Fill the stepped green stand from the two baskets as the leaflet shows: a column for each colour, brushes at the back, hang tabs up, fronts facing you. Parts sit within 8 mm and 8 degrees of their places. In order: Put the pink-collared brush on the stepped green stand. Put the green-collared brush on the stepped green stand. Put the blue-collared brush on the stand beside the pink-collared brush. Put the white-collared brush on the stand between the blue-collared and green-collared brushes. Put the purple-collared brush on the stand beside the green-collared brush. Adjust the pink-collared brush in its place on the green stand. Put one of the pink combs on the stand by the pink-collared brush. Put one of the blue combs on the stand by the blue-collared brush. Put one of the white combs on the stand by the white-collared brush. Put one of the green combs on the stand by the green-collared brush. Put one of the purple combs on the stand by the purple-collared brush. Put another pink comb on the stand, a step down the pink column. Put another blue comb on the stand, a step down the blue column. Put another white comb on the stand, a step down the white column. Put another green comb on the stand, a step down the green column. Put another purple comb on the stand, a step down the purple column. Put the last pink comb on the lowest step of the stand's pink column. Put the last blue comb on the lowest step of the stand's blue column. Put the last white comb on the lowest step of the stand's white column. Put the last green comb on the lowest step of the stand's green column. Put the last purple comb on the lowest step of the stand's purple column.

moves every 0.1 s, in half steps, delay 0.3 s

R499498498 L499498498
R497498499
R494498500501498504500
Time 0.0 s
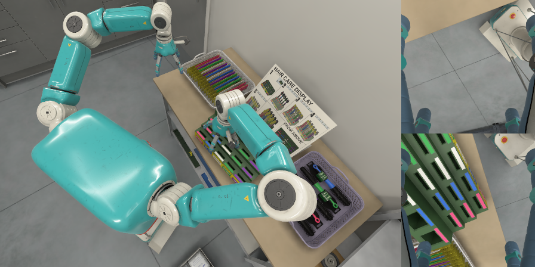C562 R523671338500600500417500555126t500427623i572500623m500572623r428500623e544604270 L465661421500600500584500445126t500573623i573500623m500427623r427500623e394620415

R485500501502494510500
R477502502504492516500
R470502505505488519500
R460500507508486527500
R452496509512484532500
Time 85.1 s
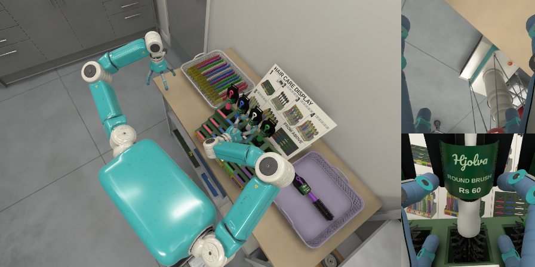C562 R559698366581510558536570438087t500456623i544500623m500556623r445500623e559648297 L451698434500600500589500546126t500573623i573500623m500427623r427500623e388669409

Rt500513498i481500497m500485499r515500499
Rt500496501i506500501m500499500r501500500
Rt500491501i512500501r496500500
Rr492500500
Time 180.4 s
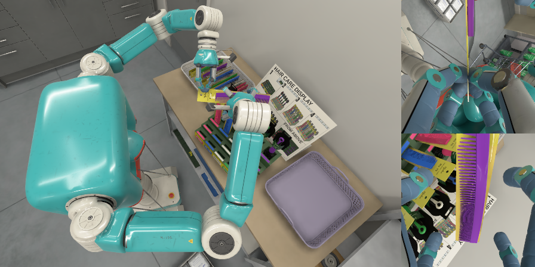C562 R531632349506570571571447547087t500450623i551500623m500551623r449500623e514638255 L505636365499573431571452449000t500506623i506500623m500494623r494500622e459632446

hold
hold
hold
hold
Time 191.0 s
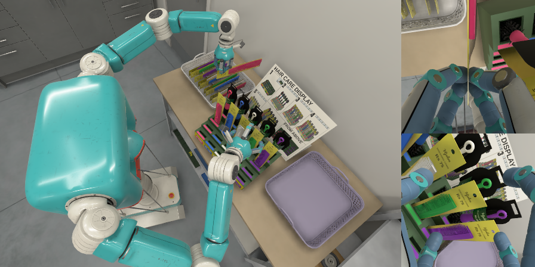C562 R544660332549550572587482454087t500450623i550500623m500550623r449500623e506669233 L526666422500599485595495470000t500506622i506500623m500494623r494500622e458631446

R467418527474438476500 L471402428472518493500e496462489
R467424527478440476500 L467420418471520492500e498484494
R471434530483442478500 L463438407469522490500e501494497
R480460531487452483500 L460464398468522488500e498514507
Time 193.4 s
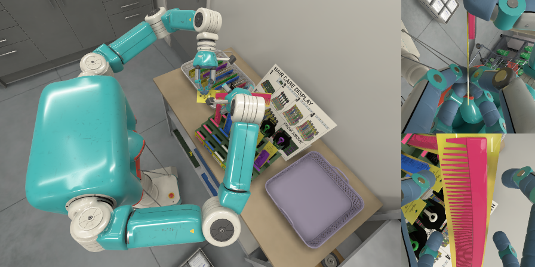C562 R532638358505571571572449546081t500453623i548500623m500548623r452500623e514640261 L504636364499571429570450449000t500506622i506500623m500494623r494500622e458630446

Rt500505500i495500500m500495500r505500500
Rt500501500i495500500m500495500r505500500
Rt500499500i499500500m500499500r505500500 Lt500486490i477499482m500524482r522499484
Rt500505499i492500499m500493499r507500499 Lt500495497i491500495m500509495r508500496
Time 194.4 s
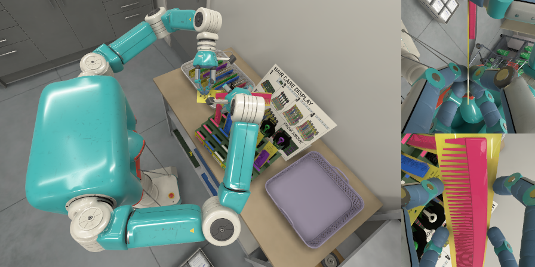C562 R532638358505570571572448546064t500462623i539500623m500539622r461500623e514640262 L504636364499571429570450449003t500509623i508500623m500492624r492500623e458630446

R482530485498466443500 L507524583515492507500t500503501r497500501
R478538504494456426500 L513562591521488509500
R475540514490450416500 L515584591523486511500
R474540516487450413500 L515594586523486511500
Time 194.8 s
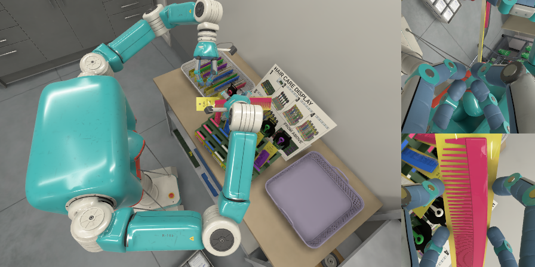C562 R531640352508570571563441550063t500462623i539500623m500538622r462500622e514643255 L505632372500573431571452449014t500514623i513500623m500487623r486500623e455629448

R474540516484452412500 L516596584525486510500
R474540516480452413500e500498487 L515596586525484510500m500501500
R474542516478454412500 L515594586524484508500
R474540516474456414500 L517594585526484507500
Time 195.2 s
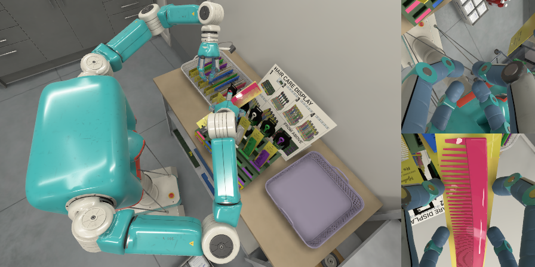C562 R526649354524566572500426567063t500462623i539500623m500538622r462500622e514647252 L509649392500582443580466450017t500515623i515500623m500485623r485500623e450633454

R474542516470460413500 L517596585526482507500
R475542518468462414500 L517596585526482505500
R475540518466464415500 L515596586525482504500
R474540516461466414500 L514594584525482504500
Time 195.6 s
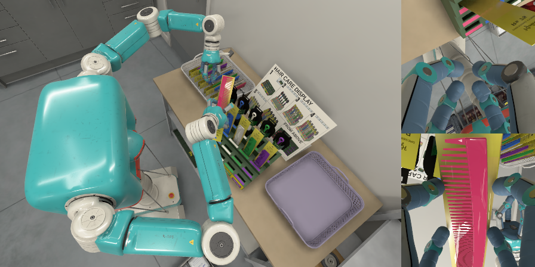C562 R522659358540557572437460566063t500462623i539500623m500538622r462500622e514646251 L512671411499591459587480455016t500515623i515500623m500485623r485500623e446637457

R474540516459470413500 L514594584525482504500
R475542518457472414500 L517596585525482504500
R477542517453474415500 L516596584524482502500
R477540517451478416500 L514594572522484500500
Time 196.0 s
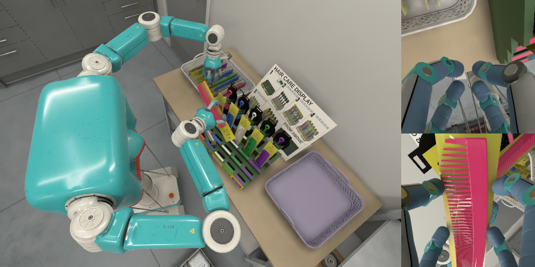C562 R517668362554546571416527546063t500462623i539500623m500538622r462500622e514643256 L516692430500597477593491465016t500515623i515500623m500486623r485500623e446643457

R477540517450482416500 L510588556519486499500
R475542518448484417500 L503572531515490499500
R477542517446488418500e465476601 L500552511
R488538519448492423500e459480596 L498526501504498499500
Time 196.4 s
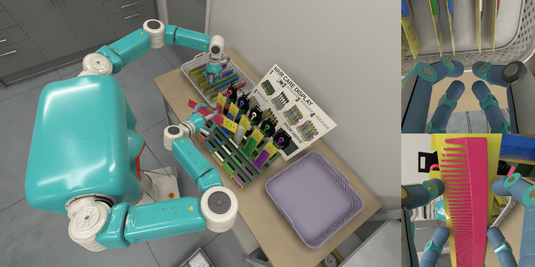C562 R512677366565532569447584511063t500462623i539500623m500538622r462500622e513638270 L520714448500600493597499476016t500515623i515500623m500486623r485500623e449651455

R503534525451496431500e459488584 L499506498
R519528529457498441500e460494570
R529524527465500451500
R528516524471500464500
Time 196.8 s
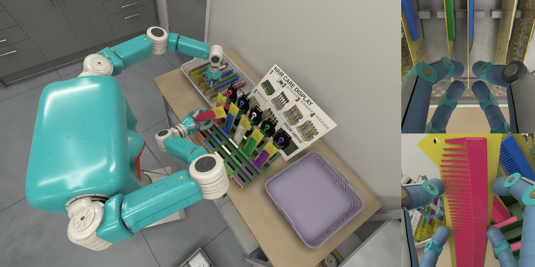C562 R509686370573517566505595471063t500462623i539500623m500538622r462500622e506633290 L521726453500600500598500481016t500515623i515500623m500486623r485500623e450657453

R520510518480500475500e488514519
R510504509489500487500e498512505
hold
hold
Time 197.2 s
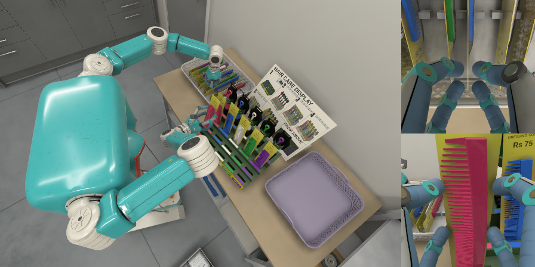C562 R514691376577506563538575446063t500462623i539500623m500538622r462500622e499633303 L521726453500600500598500481016t500515623i515500623m500486623r485500623e450657453

hold
hold
R499498503502502499500e502512499 L495500498
R500500504e505520496 L495504498
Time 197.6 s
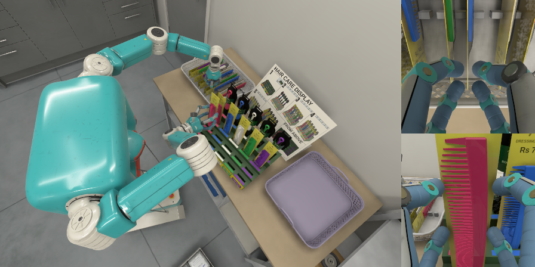C562 R516692377577505563542570443063t500462623i539500623m500538622r462500622e499634303 L521726453500600500598500481016t500515623i515500623m500486623r485500623e450657453

R500502504500502500500e505520496 L494506496
R499502503500504500500e506518493 L494506496
R498502501e505518496 L494504496
R498508501e500512500 L492506496
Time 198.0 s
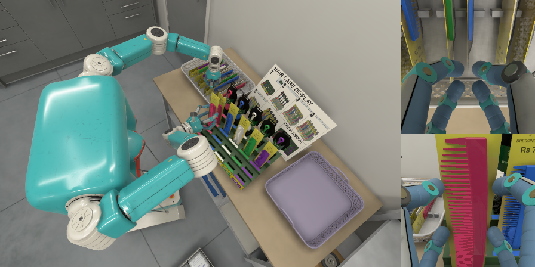C562 R516693378578504562542571443063t500462623i539500623m500538622r462500622e499636303 L520727452500600500598500481016t500515623i515500623m500486623r485500623e450657453

R500506500e500508500 L492504496
R497510499e500510500 L492506496498502501500
R497508499e500510500 L494504496
R498508501e499510503 L494506496
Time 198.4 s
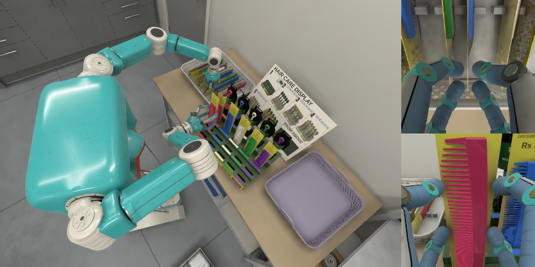C562 R516694378579504561541571442063t500462623i539500623m500538622r462500622e500639302 L520728452500600500598500481016t500515623i515500623m500486623r485500623e449657454

R498508501e497508503 L494506496e499498503
R496508500 L492504496e501496502
R497506499 L495502498e498500501
R497510499 L494508496
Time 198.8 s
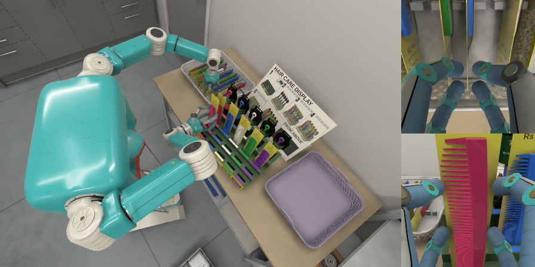C562 R516696378579504561541571442063t500462623i539500623m500538622r462500622e500641303 L518730451500600500598500480016t500515623i515500623m500486623r485500623e448658454

R500510500 L497506497
R499508498 L497506497
R497504499i468499488m501468489r531499489 L495506498
L495506498
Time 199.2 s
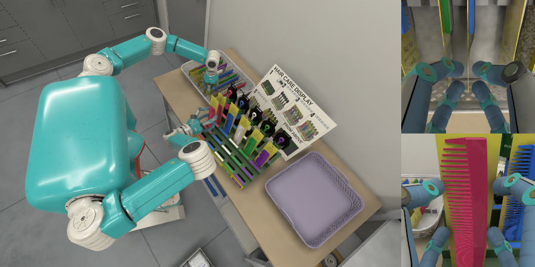C562 R516699378579504561541571442063t500462623i539500623m500538622r462500622e499643303 L517732450500600500598500480016t500515623i515500623m500486623r485500623e448658454

L496506500
L497506499
L497506497
L497506497
